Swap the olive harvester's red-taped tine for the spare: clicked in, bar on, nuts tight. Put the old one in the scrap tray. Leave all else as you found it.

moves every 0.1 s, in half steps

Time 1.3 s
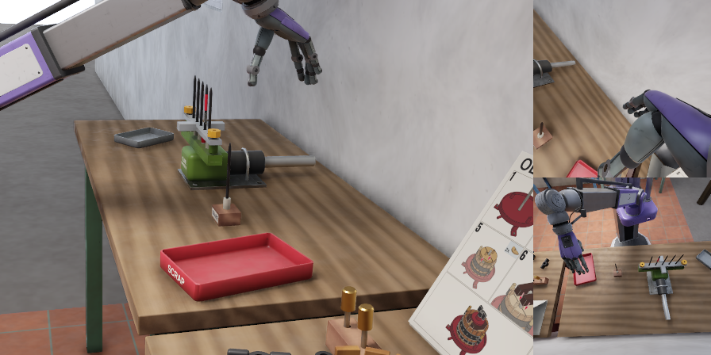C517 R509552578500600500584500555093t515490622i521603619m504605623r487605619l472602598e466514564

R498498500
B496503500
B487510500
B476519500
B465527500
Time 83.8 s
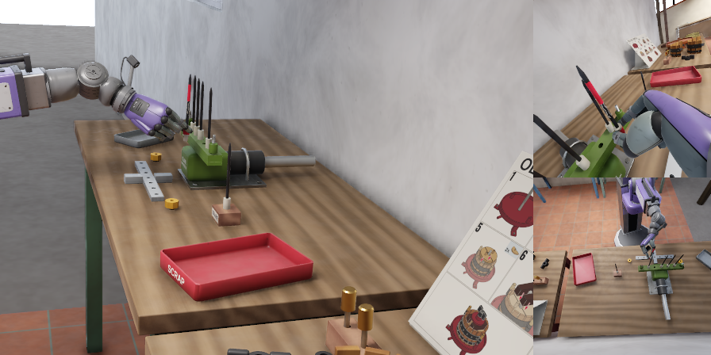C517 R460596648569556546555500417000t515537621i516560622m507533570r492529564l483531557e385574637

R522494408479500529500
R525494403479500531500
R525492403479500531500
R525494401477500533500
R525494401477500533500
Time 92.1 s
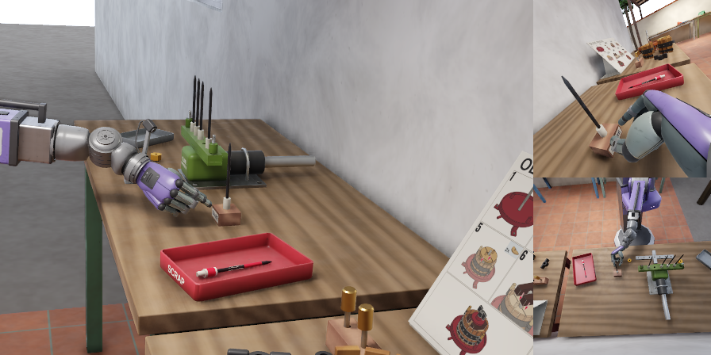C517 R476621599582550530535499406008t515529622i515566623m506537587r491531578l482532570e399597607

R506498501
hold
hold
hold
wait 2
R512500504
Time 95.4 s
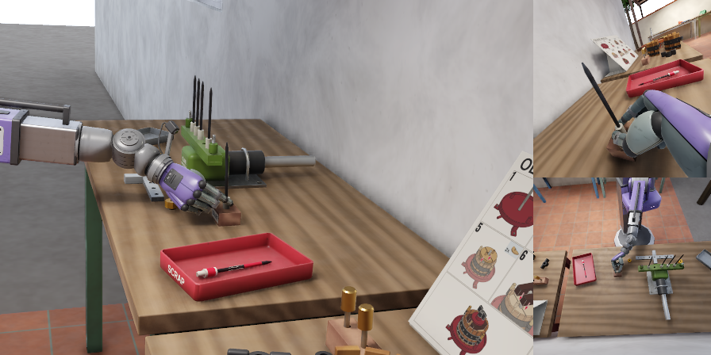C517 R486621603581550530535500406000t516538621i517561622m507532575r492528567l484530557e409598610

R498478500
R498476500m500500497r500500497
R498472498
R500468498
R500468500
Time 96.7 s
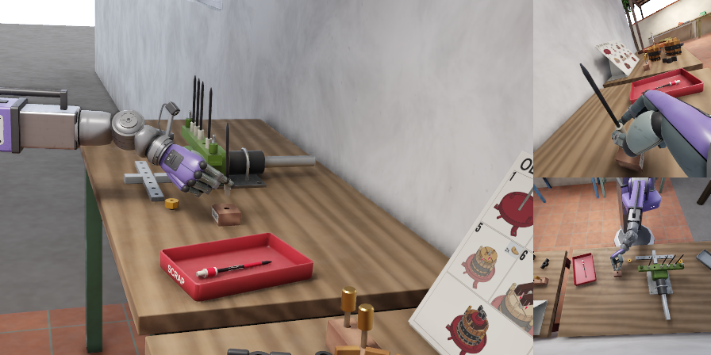C517 R486612603581550530535500406000t516538621i517561622m507532571r492528565l483531557e409590611

R498484502
R495468509
R483456530502496502500
R470454554502492502500
R458452575502488502500
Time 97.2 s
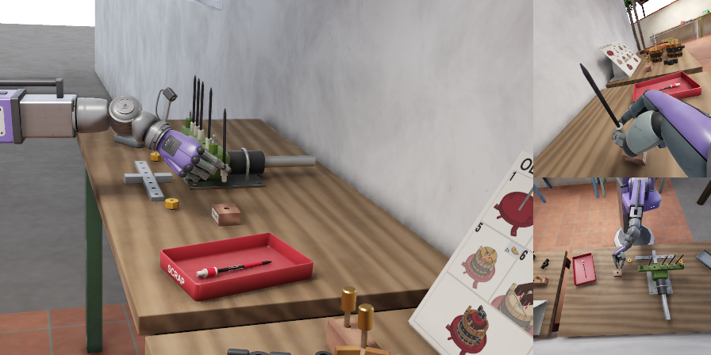C517 R484605607580550531536500407000t516538621i517561622m507532571r492528565l483531557e406583614

R452454588502488502500t504524488i503477492m500501499
R449462595502488502500t505528485i504473489
R447470597502486502500t505532482i505469486
R447484597502486502500t506536479i507466484
R447494597504486503500t507539475i508462480
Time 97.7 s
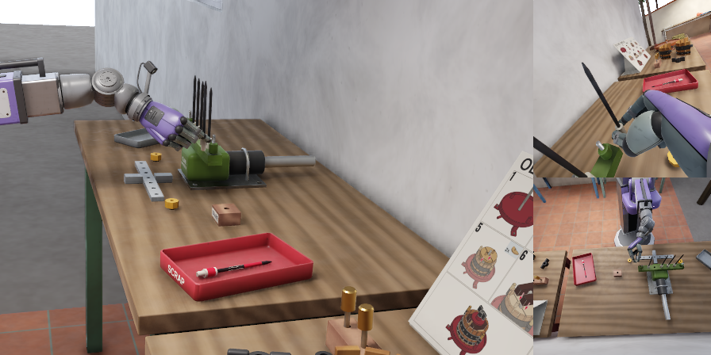C517 R470596634575552541547502412000t516538621i516560622m507533570r492528565l483531557e394575629

R453502594503486505500t507540473i508461479
R465506586501486504500
R485506571502490502500
R504506555502494500500t506537476i508463481
R518504541t505533480i507466484l501500500
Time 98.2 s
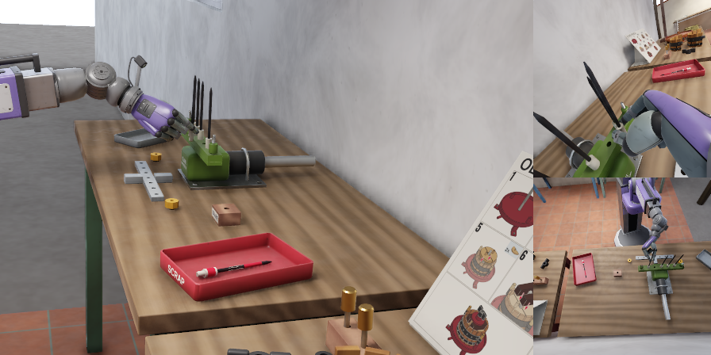C517 R463597654570553548554505416000t516539621i516560622m507533570r492528565l483531557e389575642

R527504534500498500500t504526486i505474490m500499499r500500497l500500499
R528502527t502519491i503483494
R525502520i503482494
R515500508r499501499l501500501
R506498503
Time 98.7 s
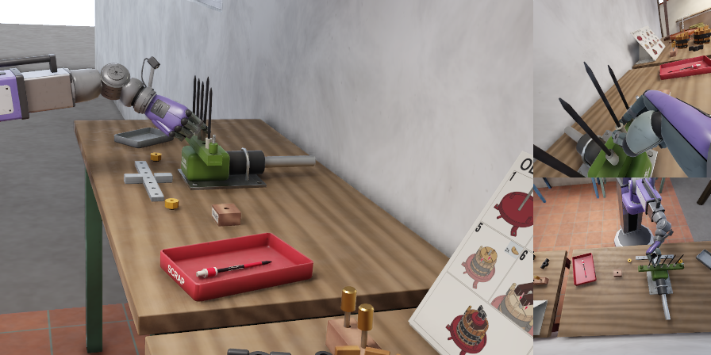C517 R469598661570553549555505417000t516538621i516561622m507532569r492528563l483531555e395576647

R500498498
hold
hold
Rt502519492m500501501r500500499
hold
hold
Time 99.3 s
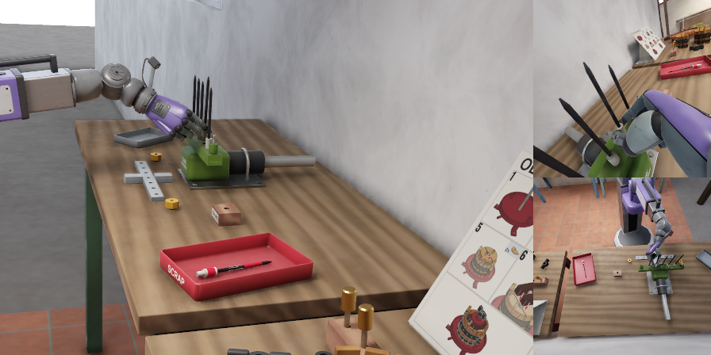C517 R470598661570553549555505417000t516538622i516561622m507533570r492529563l483531556e395576647

R500502498496500497500
R500504500493500495500
R498506500
R498508500496500497500
R498508498
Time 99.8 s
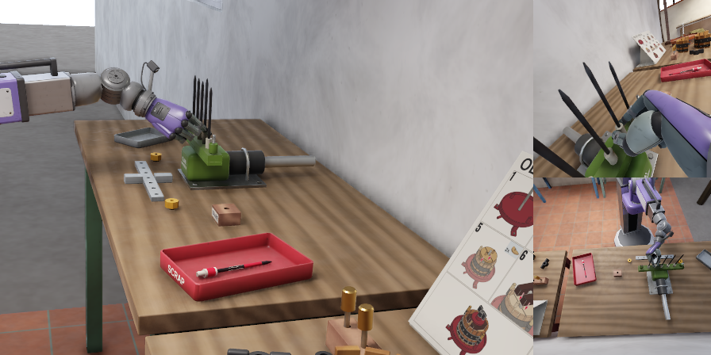C517 R470600661571553547555500417000t516538622i516561622m507533570r492529563l483531556e395578648

R500508498
hold
hold
hold
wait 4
R498504500
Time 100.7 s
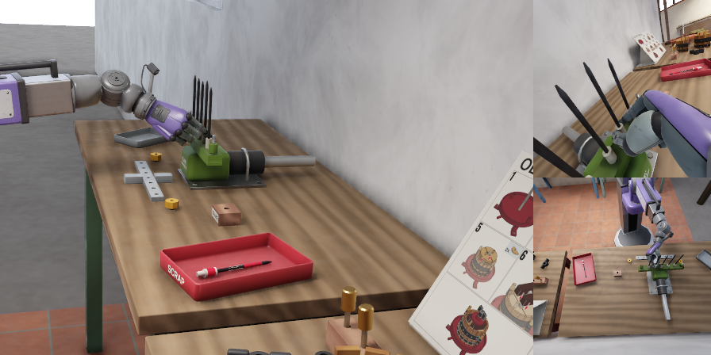C517 R470601661571553547555500416000t516538622i516561622m507533570r492529563l483531556e395579648

R498510500
R498512498
R500512498
R500512498
R500512498t501522490i503479493l500500501
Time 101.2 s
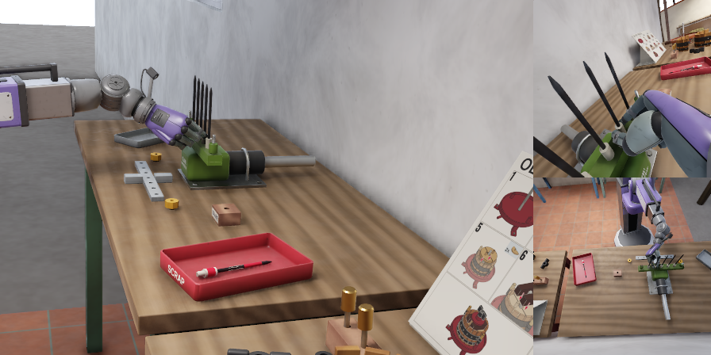C517 R470603661571552547555500417000t517538622i516561622m507533570r492529563l483531556e395582648

Rt501526487i504475490
R500508500t502529484i506470488
Rt502533481i506467485l501500501
Rt503536477i506463481
Rt504539474i508459477
hold
Rt503539474
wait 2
R500504498
R500500498
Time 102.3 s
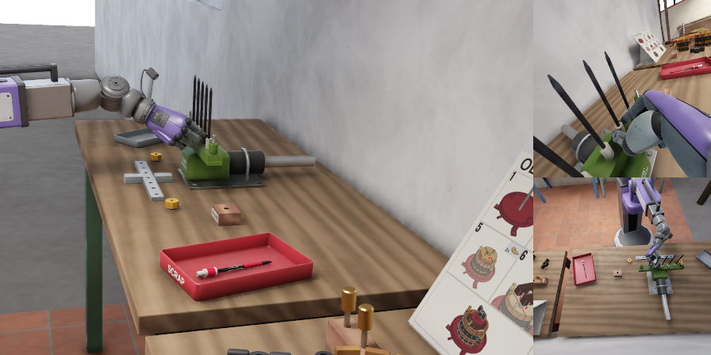C517 R470603661571552547555500417000t517539621i517560622m507533570r492529563l483531556e395582648

R500496498
R498492498
hold
Rt504535478i507463481
Rt505539474i508459477
hold
hold
Ri508459477
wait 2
R498496498503500496500t502522490i504478492
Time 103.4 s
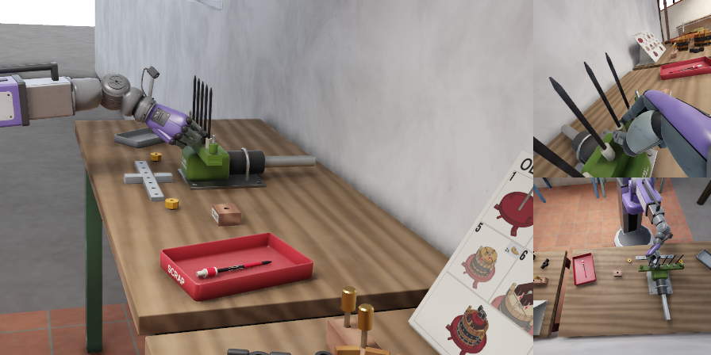C517 R470603661571553547555500416000t516539621i516560622m507533570r492529563l483531556e395581648

R496496497503500492500t501500500i501500500r500500501l500500501
R496496497503500494500t500499500i500501500r499500500l499500500
Rr500500499l501500500
Rt500500499i500499500r500500499l501500500
R496498497t500500499i500500501l501500500
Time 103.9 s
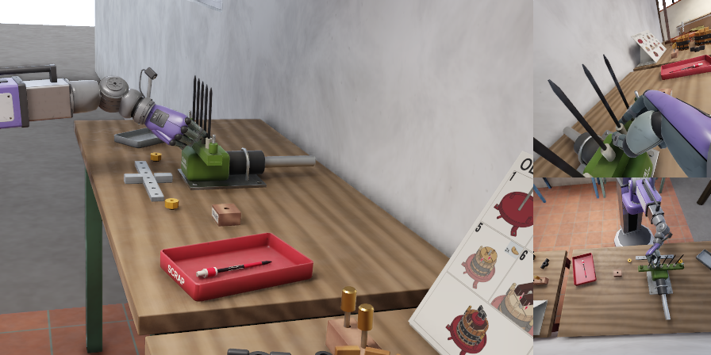C517 R470603661572550548555500417000t515536622i516563622m507533570r492529564l483531556e394582648

R485498490t501496499i500504500m500500501r500500501l500500501
R472498482497500504500t500490500i499507501m500502505r500501507l500500505
R459494478495502507500i499508500m500501510r499501506l500501510
R451488478492502513500t499496501i499503500m500502512r500500507l500500507
R446480486489506523500t500497500i500503500m500501507r499501503l500500505
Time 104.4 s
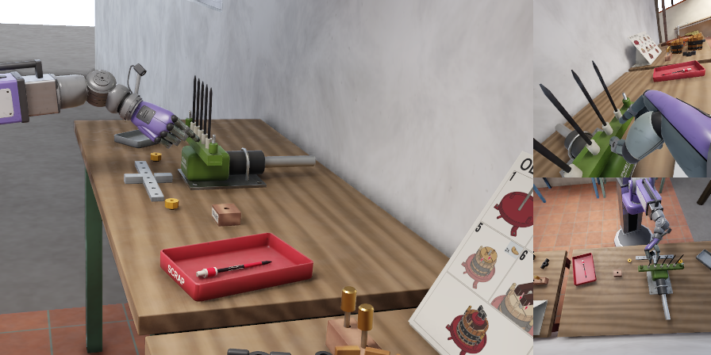C517 R460601657570556545554500416010t515527622i515570623m507534581r492529572l482531564e388579645

R446476496485510530500t500495500i500505500r500501503l500500502
R447484502484512536500t500494500i500506500m499501503r500501503l500501502
R449496502482512536500i500503500m499501504r500501503l500501502
R451506505482510536500r499501503l500501502
R451512505482512538500i500498500m500501502r499501503l500501505
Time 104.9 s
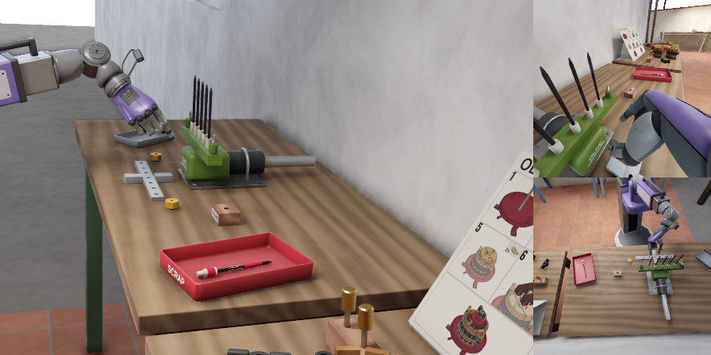C517 R446601656552580529545503411019t515522622i515575623m506536586r491531576l482532567e384568652

R453516505482512538500m500501501
R455520503482512538500i500499500
R451532505482512538500m500500501
R449546504482512536500
R453554503485510532500
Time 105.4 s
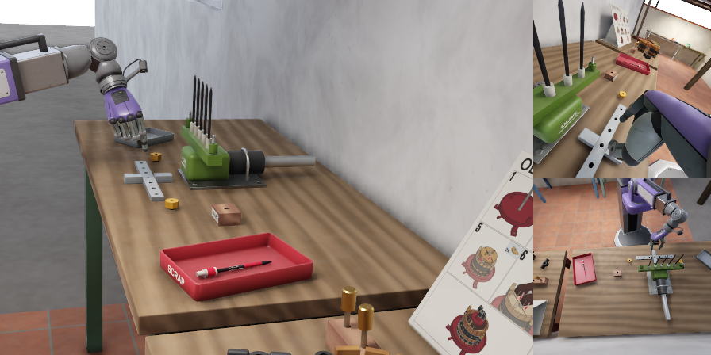C517 R433610657527596511535501406018t515522622i515574623m506536587r491532579l482532570e386566661

R463554505488508528500
R481548503491506519500
R496540501
R502522500
hold
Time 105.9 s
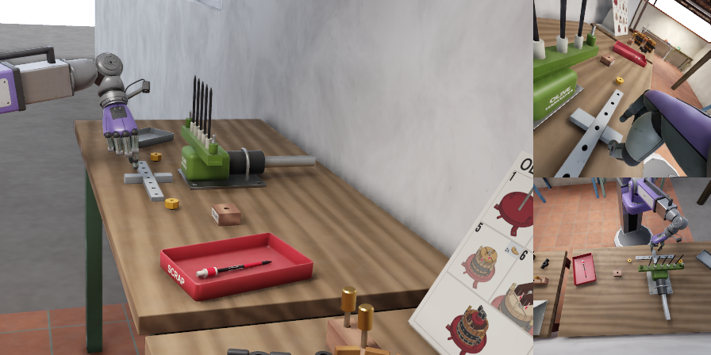C517 R429620658517598505531500405018t515522622i515574623m506536587r491532579l482532570e388574665

R500500498
hold
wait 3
R502510498
R504520499500502500500
R506530501
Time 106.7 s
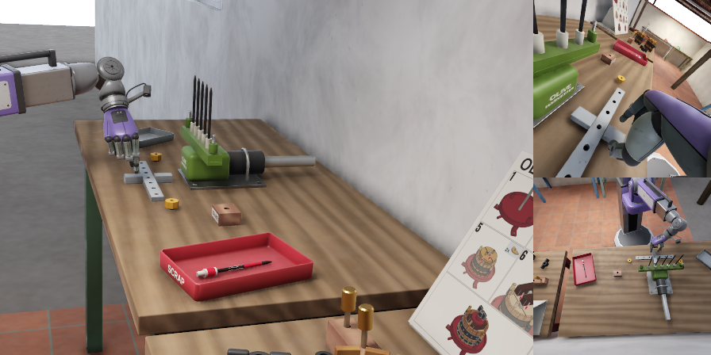C517 R430623658517598505531500405018t515522622i515574623m506536587r491532579l482532570e389576666

R508532501502502500500t500502500i500497500
R506530501t500505500i500494500
R504522501i500494500
R502512500t500504500i500494499
Rt500504500i500494499
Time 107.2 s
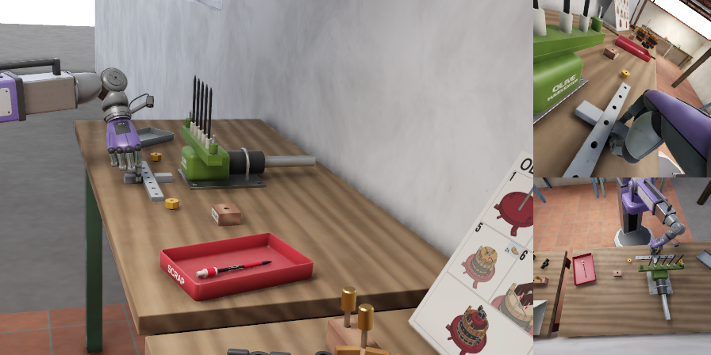C517 R431629658517598506530500405010t515526622i515566623m506536587r491532579l482532570e391581666

Rt500504500
Rt500504500i500499500
Rt501507498i501497500m500500499
Rt502523491i503479494m500499496r501499496l501500498
Rt505536481i507463484m500498496l501499496
Rt505538478i508460480m500498496r500499496l502499496
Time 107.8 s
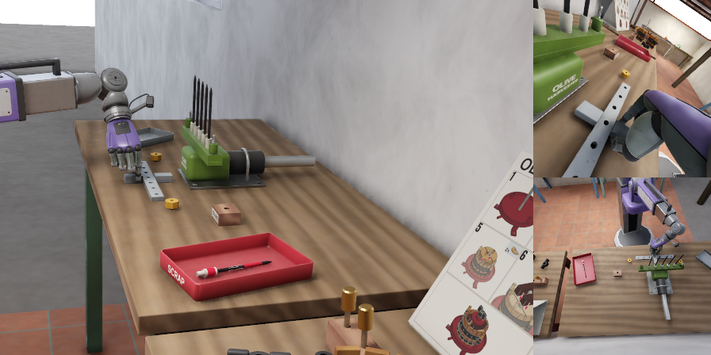C517 R431629658517598506530500405004t515531621i515564622m506535584r492531576l483532568e391581666

Rt505539478i508459480m500498496r500499496l501499496
Rm500498496r500499496l501500496
Rt506539478m501499496r500499496l501499496
Rt506538478i508458479m501499496r500499496l501500496
Rm500499496r500499496l501500496
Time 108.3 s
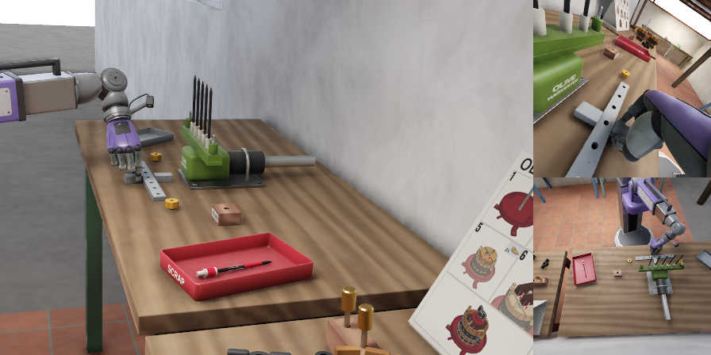C517 R431629658517598506530500405002t515532621i516564622m507533578r492530571l484530561e391581666

Rm500499496r500499496
Rm500499496r500499496l500500498
R500492498m500499496r500500496l500500498
R500478498
R498462498m500500497r500500496
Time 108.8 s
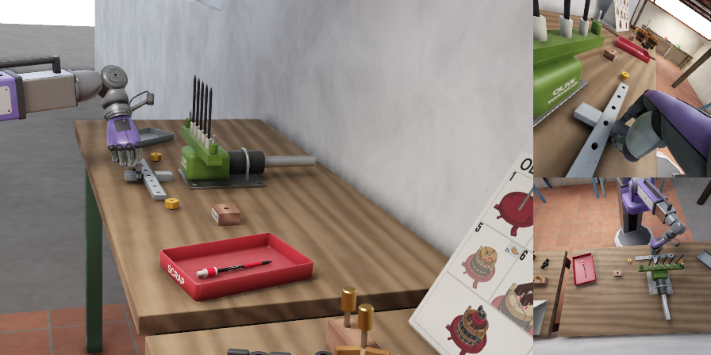C517 R431626658517598506530500405001t515532621i516564623m507532572r492529566l484531557e391580666

R496446497
R494430497
R493418495
R491406495500500498500
R491398495
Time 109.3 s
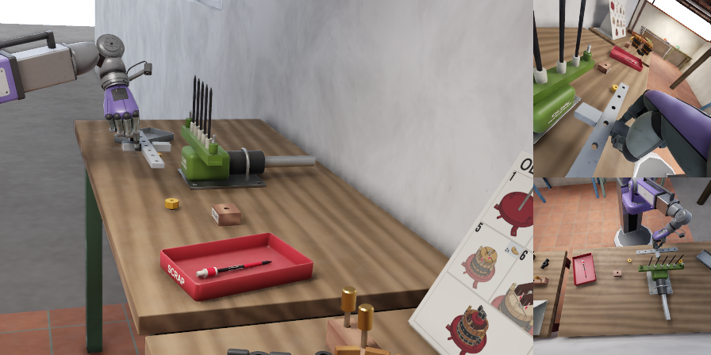C517 R430606658517598506530500405001t515532621i516564623m507532571r492528565l484531556e389565666

R496394497500500498500
R506392501500498498500
R516394504501498496500
R523394506
R533398509501500496500
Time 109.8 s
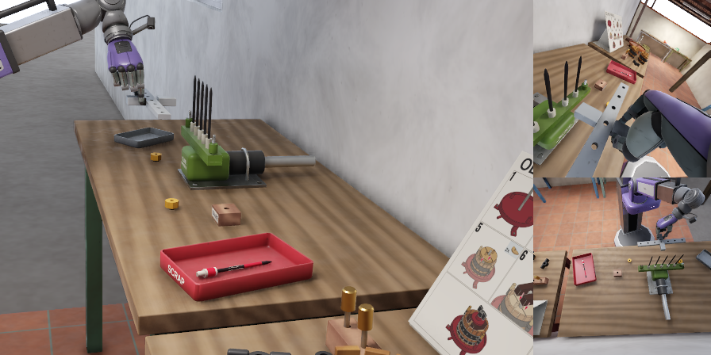C517 R433579659519598506531500405001t515532621i516565623m507532571r492528565l484531556e391542667

R547406513503498496500
R562424519503498496500
R577446526501498496500t507537479m500500499
R583468527
R583488525
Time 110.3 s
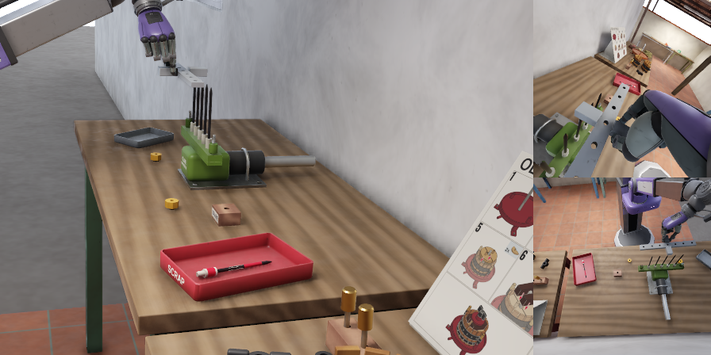C517 R451564665521598507532500405001t516532621i516564622m507532570r492528565l484531556e407526673

R570500521
R550502516
R527500508
R510498501
hold
